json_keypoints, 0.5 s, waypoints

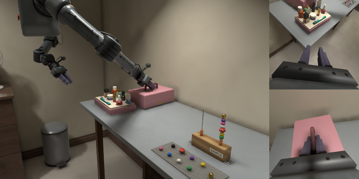R 635 -146 111, 76 14 -63, 18 -98 0, 17. L 141 103 147, 50 -54 -68, -73 -68 0, 29. Base. Camera -67 -1310 453, 43 87 -26, 90 -44 -1
{"right": {"points": [544.0, -163.2, 186.6, 632.0, -128.2, 110.6, 638.7, -164.4, 110.7]}, "left": {"points": [80.3, 167.8, 228.6, 122.8, 86.7, 147.3, 158.5, 120.0, 147.5]}, "base": [0.0, 0.0, 0.000]}

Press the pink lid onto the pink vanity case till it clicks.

{"right": {"points": [520.4, -167.8, 281.2, 607.3, -132.5, 205.7, 612.8, -151.7, 205.7]}, "left": {"points": [81.0, 167.4, 228.6, 123.6, 86.2, 147.5, 159.3, 119.5, 147.6]}, "base": [0.1, 0.0, 0.000]}
